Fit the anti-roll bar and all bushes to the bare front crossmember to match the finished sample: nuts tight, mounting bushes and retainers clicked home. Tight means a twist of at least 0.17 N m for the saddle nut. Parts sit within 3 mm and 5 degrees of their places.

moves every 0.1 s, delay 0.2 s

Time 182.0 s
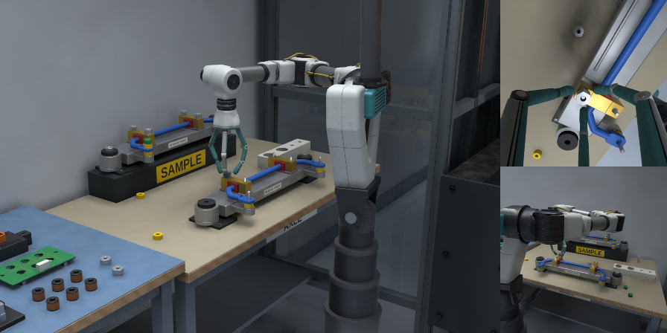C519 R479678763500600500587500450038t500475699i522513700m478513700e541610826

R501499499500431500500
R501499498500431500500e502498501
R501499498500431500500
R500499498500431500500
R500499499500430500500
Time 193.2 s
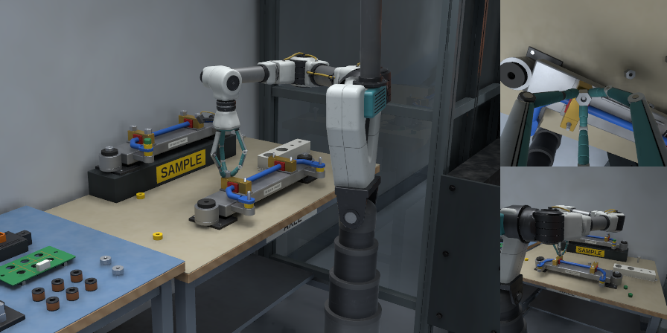C519 R479679763500600500572500570018t500485699i514508699m486508699e541610826

R501498498500571500500
R501498499500571500500
R501498499500571500500e503500501
R501498499501571500500
R501498498501571500500
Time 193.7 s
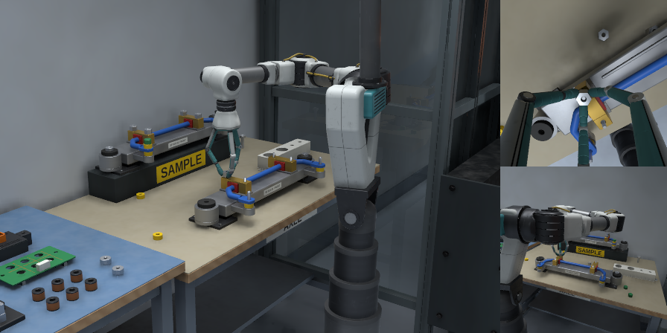C519 R479679763500600500597500476018t500485699i514507699m486508699e541610826

R501498498500571500500
R501498498500570500500
R501498499500570500500e501500500
R500498498501570500500
R500498498500571500500
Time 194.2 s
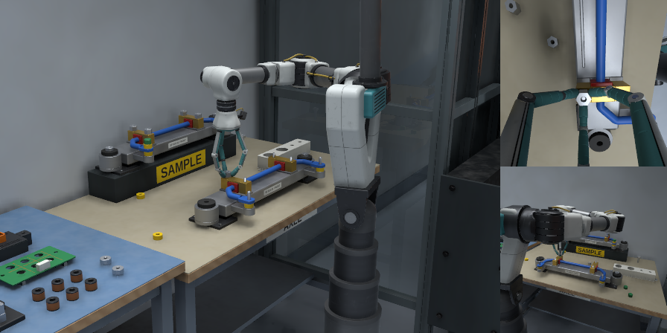C519 R479679763500600500530500405018t500485699i513508699m486508699e541611826

R501498498500567500500t500509497i487493495m512493496
R501498499500548500500t500503499i496498499m504498499
R501498499500526500500t500499500i500501500m499500500
R500498498i501501500m499500500
Rt500498500i501501500m498500500
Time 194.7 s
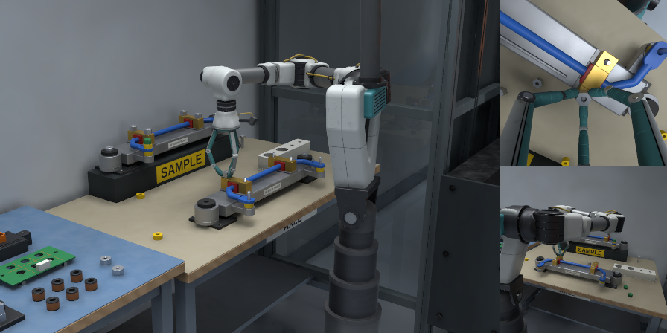C519 R479679763500600500444500417020t500484699i514508699m486508699e541611826

Rt500498500i502501500m498501500
Rt500494500i505503500m495503500
Rt500493500i506503500m495504500
R501499499i505503500m496503500
hold
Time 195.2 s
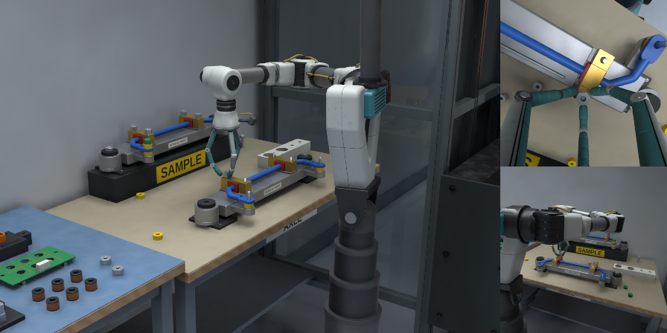C519 R479679763500600500441500419030t500479699i518510699m481510699e541611826

hold
hold
R500499499500478500500
R500499499500455500500
R500499499500437500500e502496501
R501499498500431500500
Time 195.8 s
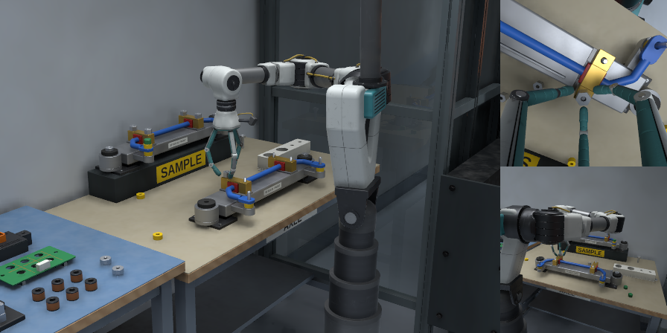C519 R479679763500600500444500417037t500475699i522513699m479513700e541611826

R501498498500430500500
R501498498500429500500
R501499499500429500500
R500499499500430501500
R500499499500430501500e504499502
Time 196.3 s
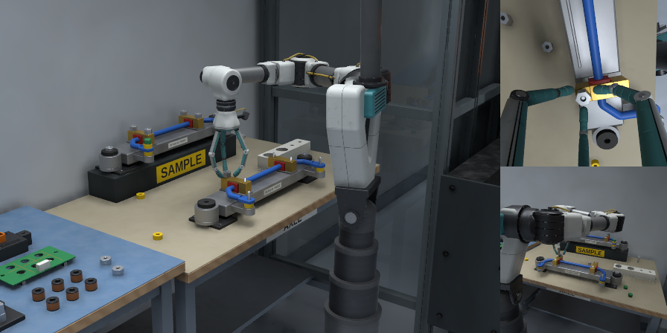C519 R479679763501600500536500407037t500475699i522513699m479513700e541610826

R500499499500430500500
R501499499500429500500
R501499498500429500500
R501499498500429500500e503497502
R501499499500430500500
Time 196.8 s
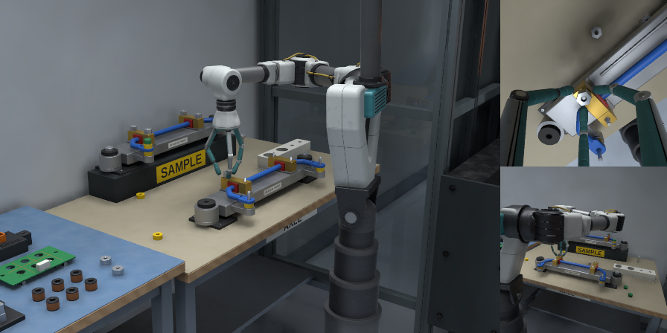C519 R479679763500600500598500482037t500475699i522513699m479513700e541610826

R500499499500430500500
R500499499500430500500
R500498499500430500500
R501498498500430500500
R501499498500429500500e503498502
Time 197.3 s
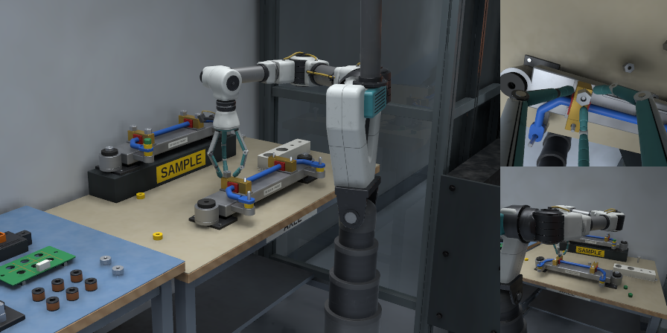C519 R479679763500600500567500574037t500475699i522513699m479513700e541609826

R501499498500429500500
R500499499500429500500
R500498499499430500500
R500499499500430500500
R501499499500430500500e503498501
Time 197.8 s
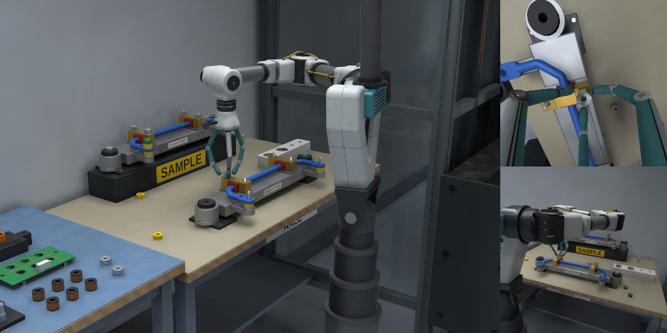C519 R479679763500600501472499596037t500475699i522513699m479513700e541609826

R501499498500429500500
R500499498500433500500
R501499498500452500500
R500499499
hold
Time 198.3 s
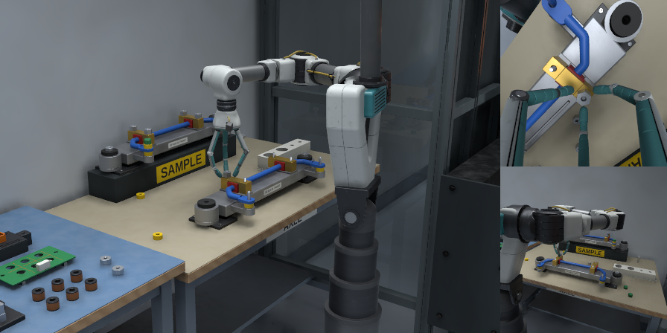C519 R479678763500600500404500527037t500475699i522513699m479513700e541608826

Rt500501501i498499500m502498500
Rt500507501i493496500m504497500
Rt500510500i496498500
Rt500506500i496498500m504498500
Rt500504500i496498500m504498500
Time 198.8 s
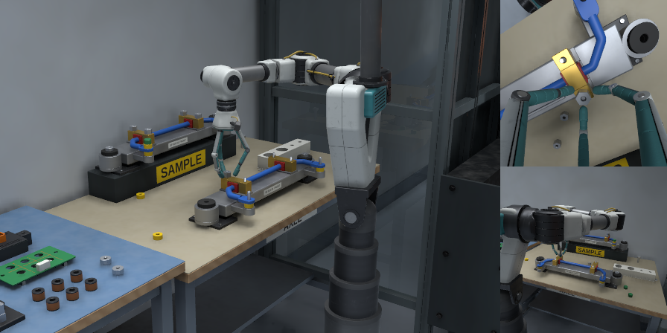C519 R479678763500600500400500505033t500477700i520511699m480511699e541608826

Rt500503499i497498499m503499499
Rt500507497i492495497m507496497
Rt500512496i487493495m513493495
R501499499500503500500t500514495i485491494m515491494
R501499499500522500500
R500499499500544500500
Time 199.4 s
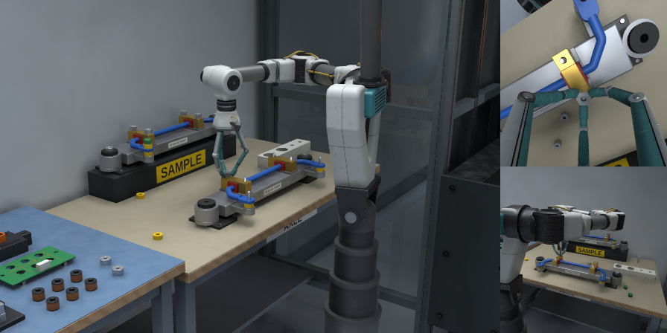C519 R479679763500600500400500505019t500484699i514508699m486508698e541608826

R500498499500561500500t500512496e502500501
R500498498500568500500m513491495
R500498498500570500500
R500498499500571500500
R500498499500571500500
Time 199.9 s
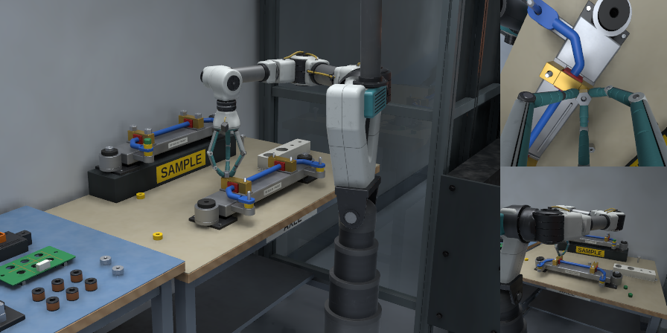C519 R479679763500600500420500560018t500485699i514508698m487508698e541608826

R500498499501571500500e503499502
R501498499501571500500
R501498499501570500500
R501498499500570500500
R501498499500570500500
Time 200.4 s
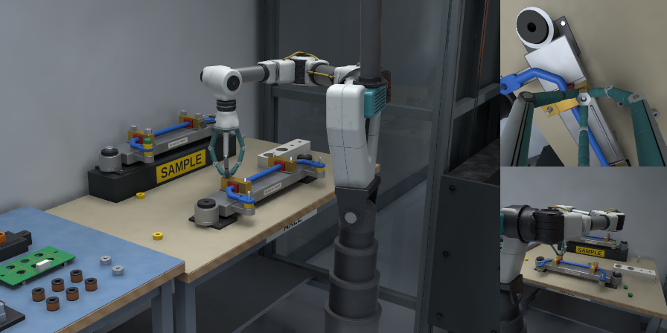C519 R479679763500600500509500600018t500485699i514508698m487508698e541609826

R501498499500571500500e502500501
R501498499500571500500i485493494m512490495
R501498498501571500500
R501498498501570500500
R501498498501570500500
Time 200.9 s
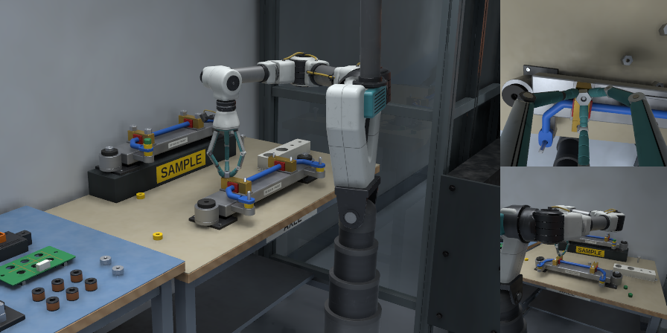C519 R479679763500600500590500545018t500485699i514508698m486508698e541609826

R501498498500570500500
R501498498500571500500e502500501
R501498498500571500500
R501498498500571500500
R501498498500570500500
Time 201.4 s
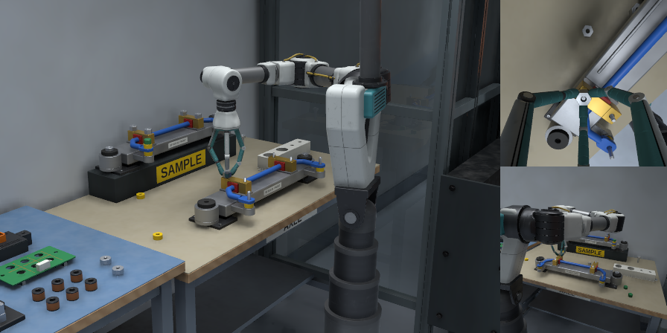C519 R479679763500600500585500447018t500485699i513508698m486508698e541610826

R500498498500570500500
R500498498501570500500
R500498498501571500500e502501501
R500498498501567500500t500509497i489494496m510493496
R500498498500548500500t500503499i496498499m503498499
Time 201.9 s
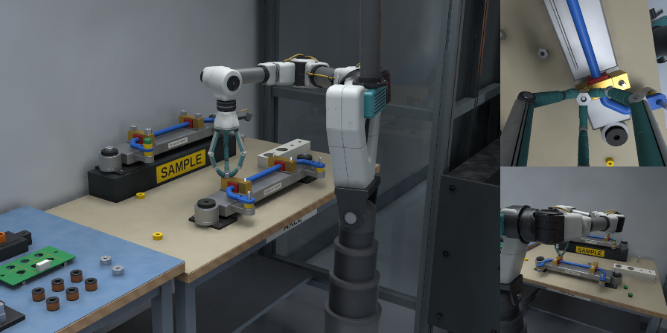C519 R479679763500600500500500400018t500485699i513508698m486508698e541611826

R500498499500526500500t500499500i501500500m499500500
Rt500499500i501501500m499501500
R501498499t500499500i501501500m498501500
Rt500498500i501502500m498501500
Rt500494500i505503500m495503500
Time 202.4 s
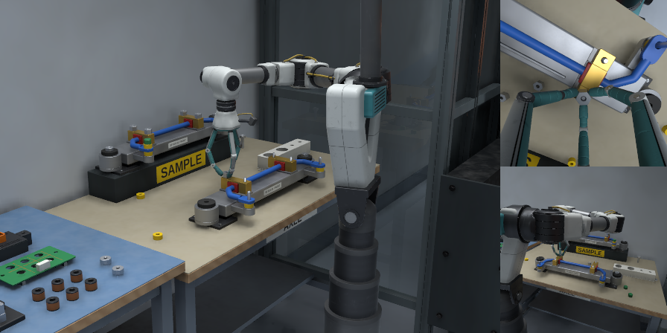C519 R479679763500600500441500419022t500483699i515508699m485509699e541611826

Rt500494500
Rt500495500i505502500m496502500
Rm498501501
Ri502501501
Rm499501501
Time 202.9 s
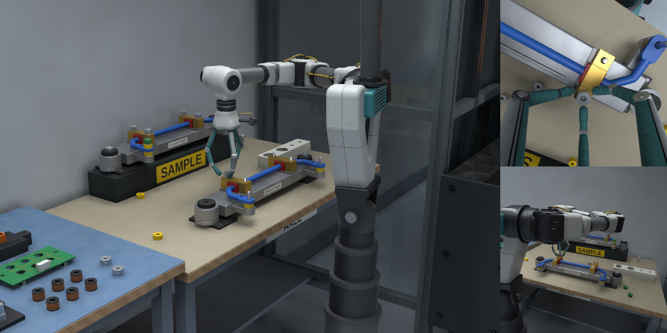C519 R479679763500600500441500419034t500476699i520512699m480512699e541611826

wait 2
R500499498500478500500
R500499498500455500500t500499501
R500499498500437500500e504497503
R501499499500431500500
R501499499500430500500
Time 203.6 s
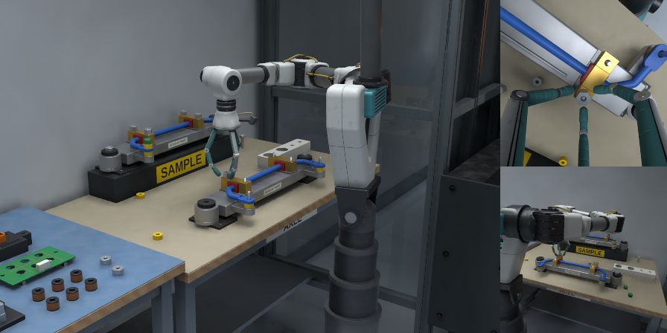C519 R479679763500600500458500409038t500475699i522513700m478513700e541611826

R501498499500430500500
R500498499500430500500
R500498499500430500500
R500499499500429500500e502497501
R501499498500429500500
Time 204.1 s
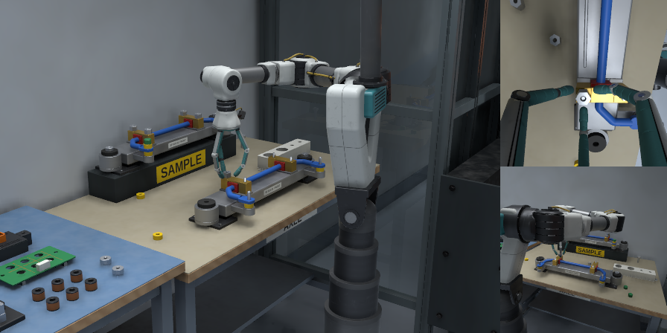C519 R479679763500600500554500416038t500474700i522513700m478513700e541610826

R501499498500429500500
R501499498500430500500
R500499499500430500500
R500499499500430500500
R501499499500430500500e503498502
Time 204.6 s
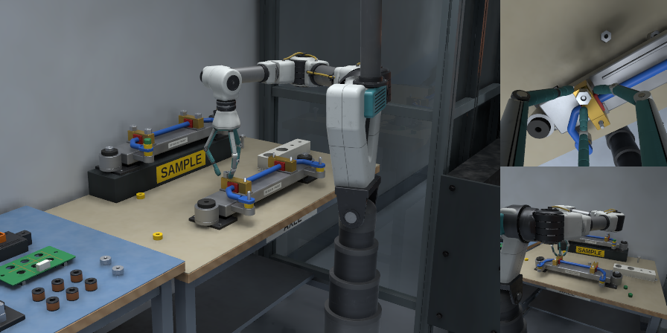C519 R479678763500600500600500502038t500474700i522513700m478513700e541610826

R501499499500430500500
R501499499500430500500
R500499498499430500500
R500499498499430500500
R500499498500429500500e502498501
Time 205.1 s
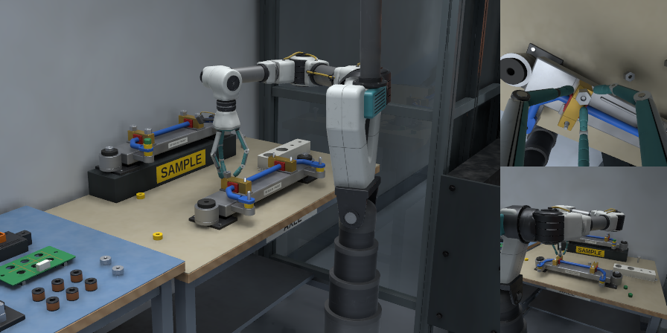C519 R479679763500600500551499586038t500474700i522513700m478513700e541609826

R501498499500429500500
R501498499500429500500
R501499499500430500500
R500499499500430500500
R500499499500430500500e502498501
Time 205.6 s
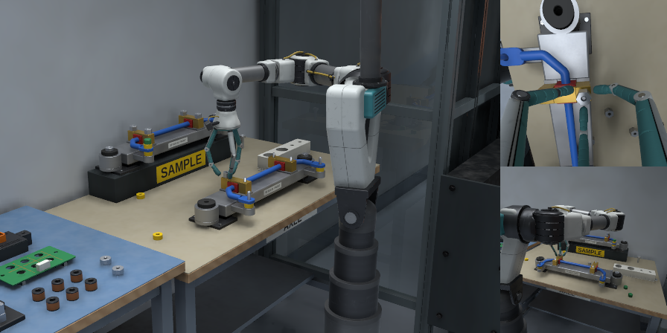C519 R479678763500600500454500589038t500474700i522513700m478513700e541609826

R500499498500434500500
R500499498500452500500
hold
R501499499
Rt500504500i497498500m503498500
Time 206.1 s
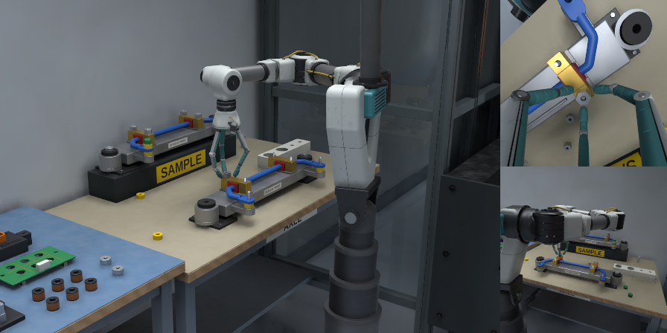C519 R479679763500600500401500514038t500474700i522513700m478513700e541608826

Rt500506500i495497500m505497500
Rt500506500i495497500
Rt500506500i495497500m505497500
Rt500502500i499499500m501499500
Rt500511496i487493495m513492495
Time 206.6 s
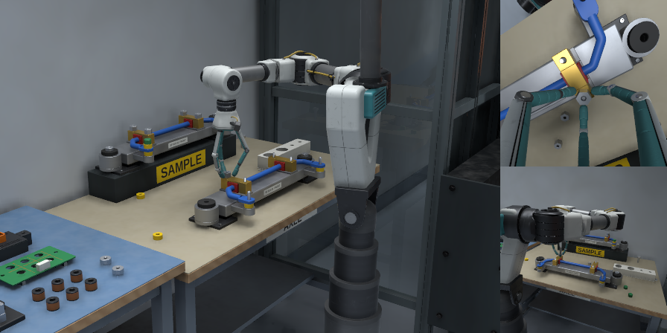C519 R479679763500600500400500506028t500480700i518510700m482510700e541608826

R500499498500503500500t500521492i475486489m525486489
R500499498500522500500t500522491i473485488m527484488
R500498498500545500500t500526490i468482485m532481485
R500498498500562500500t500527489i467481483m533480483
R500498498500569500500i466481483m534480483e501499500
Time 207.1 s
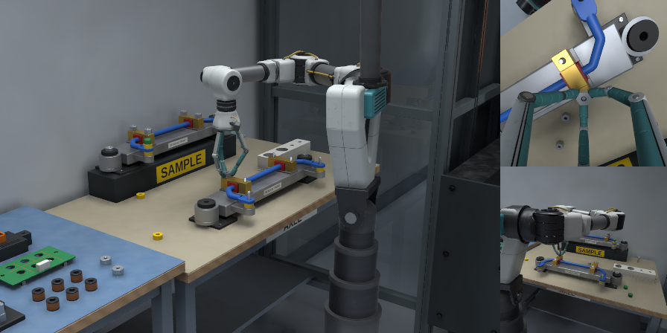C519 R479679763500600500401500512018t500485698i514508698m487508699e541608826

R500498499500571500500m533480483
R500498499501571500500
R500498499501572500500t500526490i467481484
R500498499501571500500
R500498499500572501500
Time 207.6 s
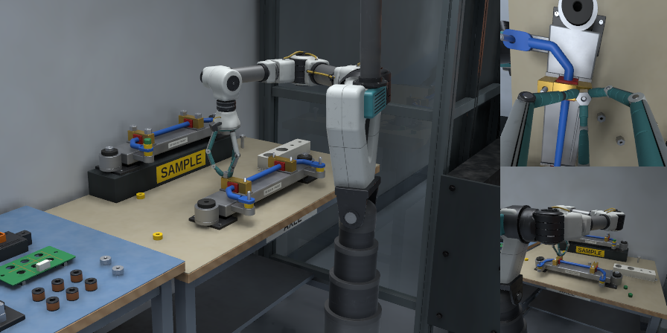C519 R479679763500600500452500588017t500486698i513507698m487508698e541608826

R501498499500571501500i468482484m532481484e503500501
R501498499500571500500
R501498499500571500500
R501498499500572500500t500525491i468482485
R501498499501572500500
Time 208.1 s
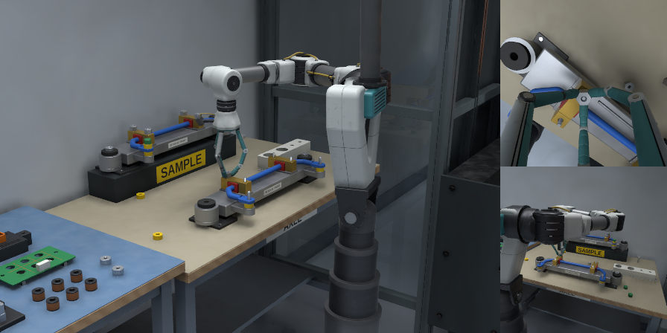C519 R479679763500600500550500586017t500485698i513507698m487508698e541609826

R501498499501571500500e502500501
R501498499501571500500i469483485m531481485
R501498499500571500500t500524491i470483486m530482486
R501498499500571500500
R501498499500571500500t500523491i471484486m529482486
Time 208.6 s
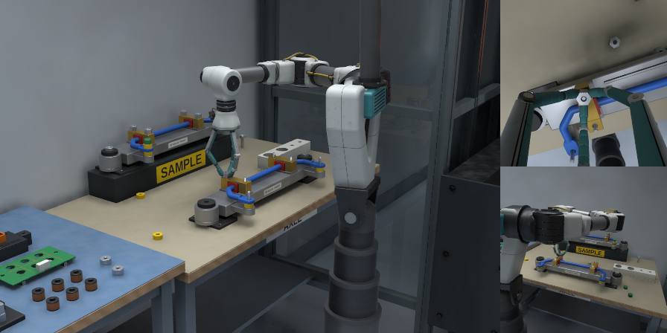C519 R479679763500600500600500501017t500485698i513507699m487508699e541610826

R501497498500571500500e502499501
R501497498500572500500t500522492i472484487m528482486
R501497498500572500500i471484487m529482486
R501498498500572500500t500523491i470484486
R501498498501567500500i470485486
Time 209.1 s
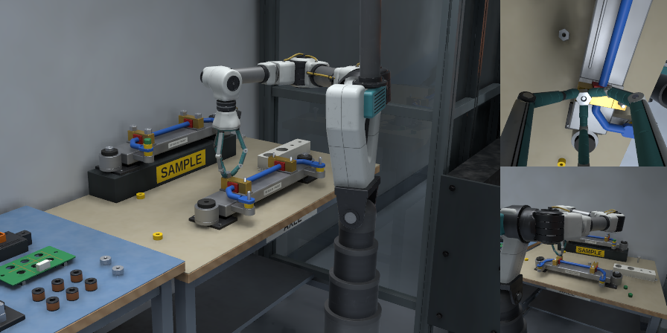C519 R479679763500600500553500415017t500485698i514507699m487508699e541610826

R501497498501548500500i469487487m526480487
R502497498500526500500t500522492i468490487m523478487
Ri466492487m520477488
Rt500520493i467494487m517477489
Rt500519493i468496488m516477489
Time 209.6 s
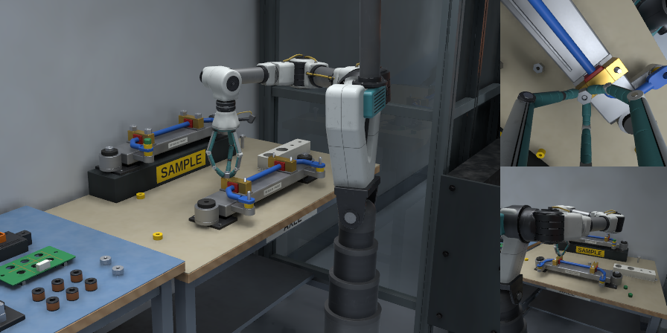C519 R479679763500600501474500404018t500485698i517503699m492511698e541611826

Rt500518494i468497489m514476490
Rt500509497i484497495m508489496
Rt500501500i500499500m501500500
Rt500499500i501500500m500501500
Rt500499500i502501500m500501500
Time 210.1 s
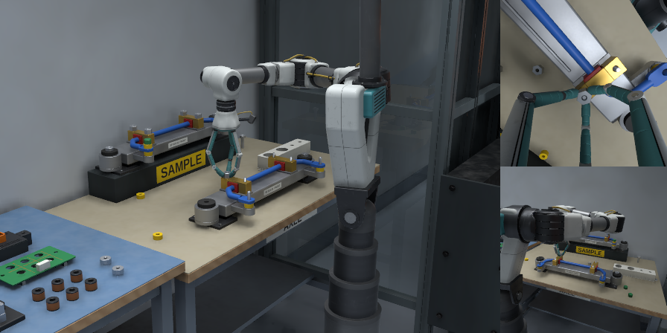C519 R479679763499600500472500404018t500485699i517504699m490510699e541611826

Rt500499499i502501500m499500499
Rt500498499i503501500m499500499
Rt500493500i505505500m492502499
Rt500491501i503506500m489502500
Rt500494501i501506500m492501501
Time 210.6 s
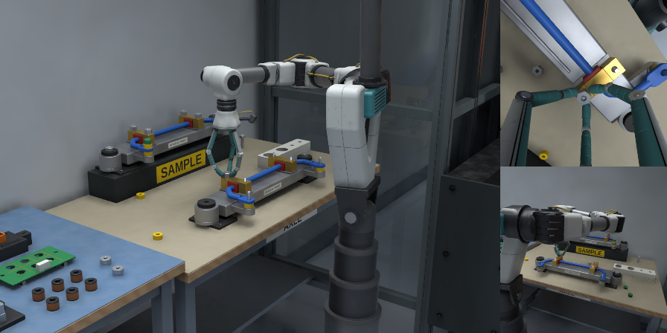C519 R479678763500600500472500404025t500481698i519505699m488513699e541611826

Rt500499500m497499501
R500496499t500501500i500502500
R500489499m500499500
R500481501
R501476504500499500500
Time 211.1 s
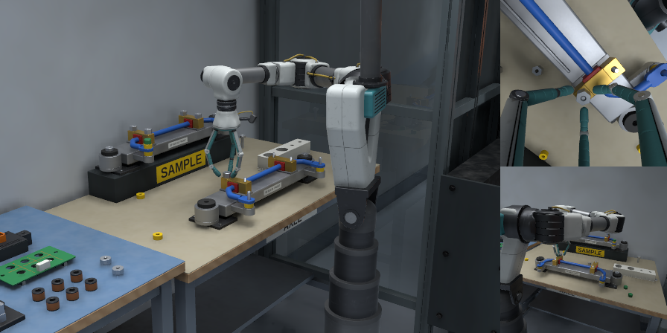C519 R479678763500600500472500404038t500474699i522512699m478513699e541611826

R501478506500494500500t500502500i497499500m502498500
R501485507500485499500t500508498i489494497m511493497e507491504
R500493507501472500500t500503499i495498499m504497499
R501497508501458500500t500498501i502501501m498501501
R501499509500448500500m493504502
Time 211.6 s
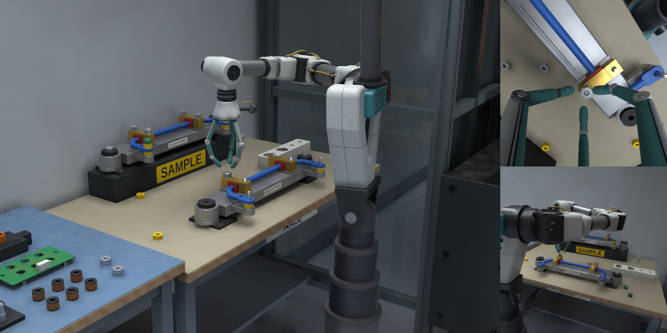C519 R479671765500600500478500403031t500477699i519511699m481511699e542608827

R501499510500442500500
R501499511500439500500
R501499511500438500500
R501498511500437500500
R501499511500437500500e510498504
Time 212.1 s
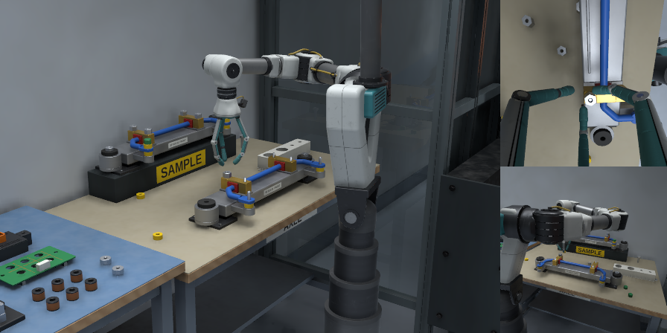C519 R479671769500600500547500412036t500475700i520512700m479512700e545607828

R501499511500437500500
R501499511501438500500
R501498510500438500500
R500499511500438500500
R501499511500437500500
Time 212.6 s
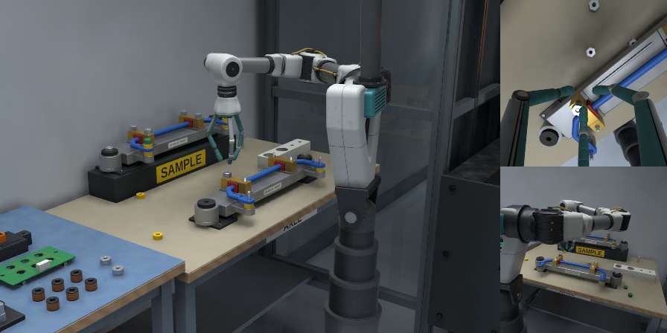C519 R480670775500600500598500483036t500475700i520512700m479512700e548607830

R501499511500437501500
R501498511500438501500e509498503
R501498511500439500500e510498504
R501502512500442500500e509499503
R501509513500446500500
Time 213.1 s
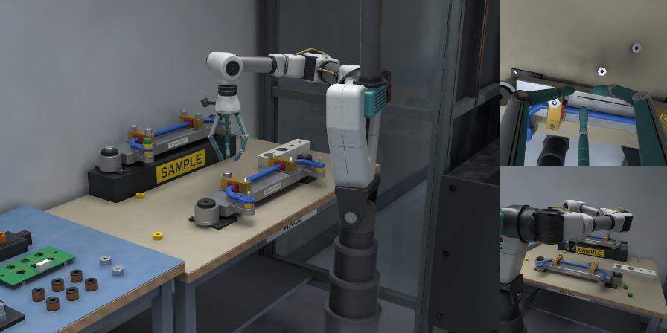C519 R479670780500600500575500567036t500475700i520512700m479512700e551607831

R501520515500456500500
R501534517500468500500
R501545519500481500500
R501552520
R501548518
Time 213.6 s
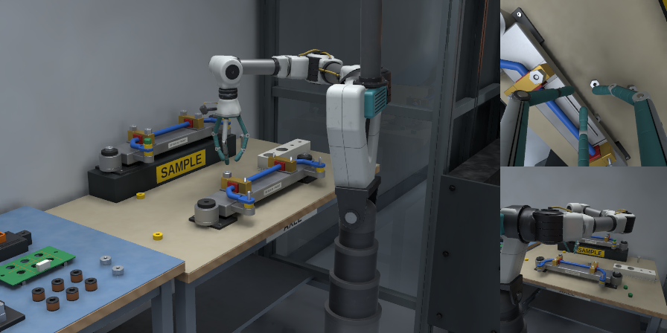C519 R479676786500600500512500599036t500475700i520512700m479512700e555609832

R501537513501499501500
R501523507
R501511503
R501503501500500500500
hold
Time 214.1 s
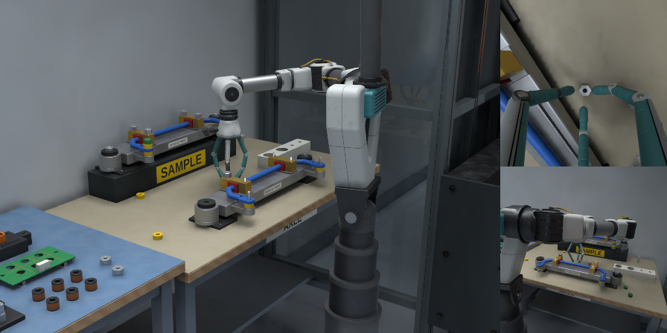C519 R479694793500600500504500600036t500475700i520512700m479512700e558616833

hold
hold
R500503498
R500508498500499501500
R500515498
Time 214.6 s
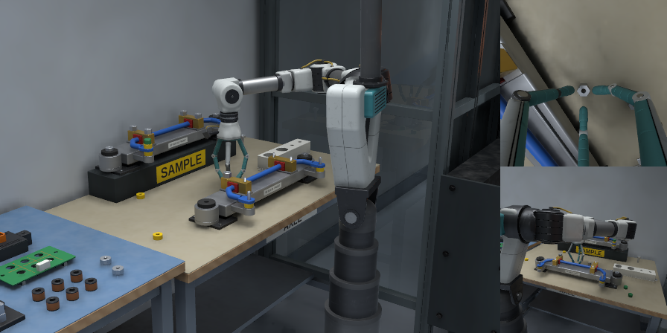C519 R480696794500600500504500600036t500475700i520512700m479512700e559616833

R500517499
R501517499
R500513499
R501508498
hold
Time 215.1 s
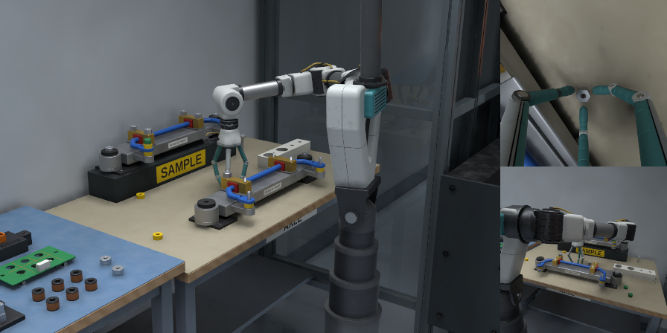C519 R479702794500600500503500600036t500475700i520512700m479512700e559619833

hold
R500499499t500504500i497498500m503499500
Rt500506500i495497500m504498500
Rt500506500m504497500
Rt500506500i495497500m504497500
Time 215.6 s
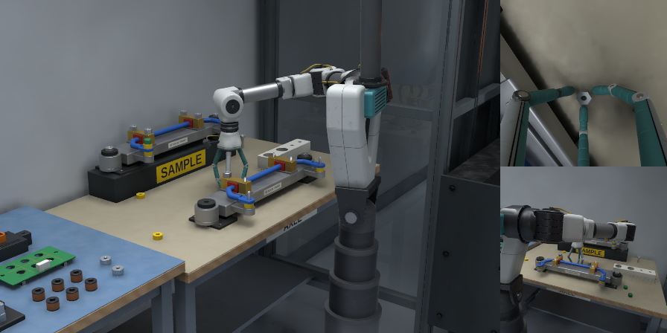C519 R479704793500600500503500600032t500477700i519511700m480512700e559620832

Rt500506500i495497500m504497500
Rt500506500i495497500m505498500
Rt500501499i499499499m501500500
Rt500509496i489494495m510495496
Rt500516494i480488491m519489492
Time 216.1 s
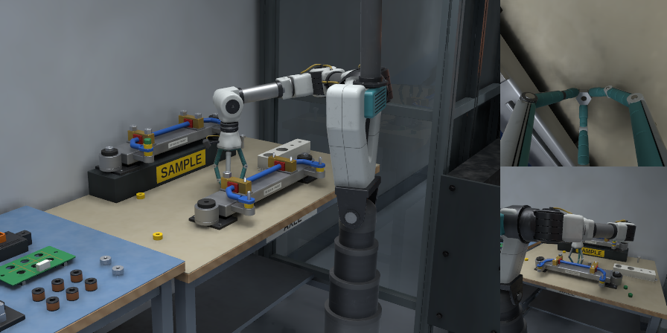C519 R479704793499600500503500600020t500484701i514508701m485509700e559620832

Rt500522492i473484488m526484488
Rt500518494i477486490m522487491
Rt500514495i481488492m518489492
hold
Ri482488492
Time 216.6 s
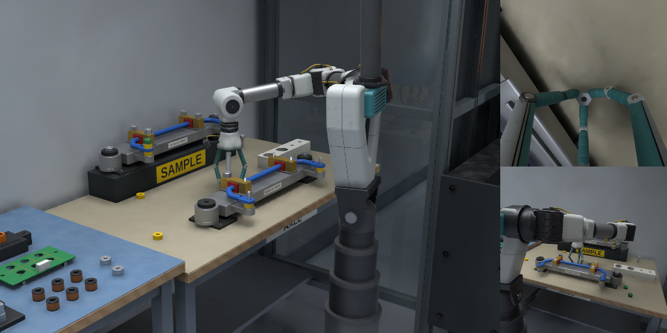C519 R479704794500600500503500600018t500486699i513508699m486508699e559620832

hold
hold
R501492498
R501483497
R503469492e501486502
R505457486
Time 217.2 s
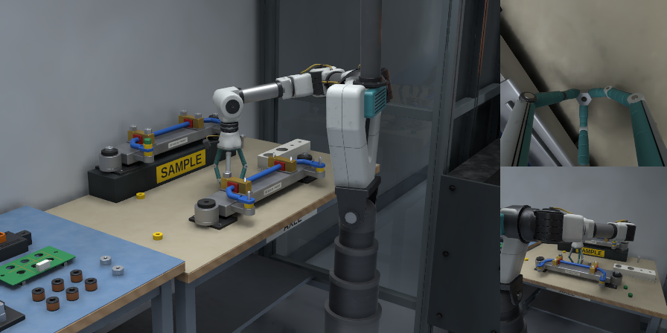C519 R479703794500600500503500600018t500486699i513508699m486508699e559619833

R507446479
R508440475500499499500
R508440475500497499500
R508446475500493499500t500515495i480487492m520489492
R508457477500484500500t500514495i482488492m519490492
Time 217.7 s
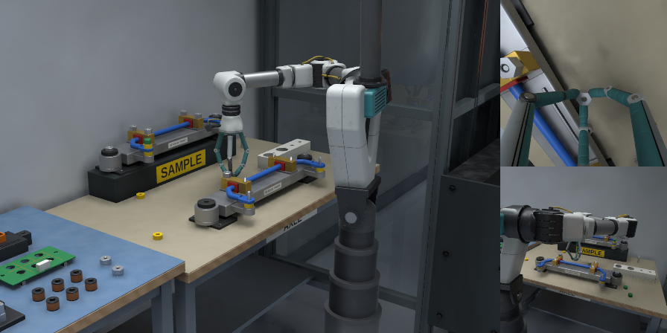C519 R481686788499600500503500600018t500486699i513508699m486508699e558613833

R508469478500472500500
R507482479500460500500i481488492
R506491480500451499500e495496499
R506497480500446499500e494497498
R506498480500442499500t500516495i478487491m521487491
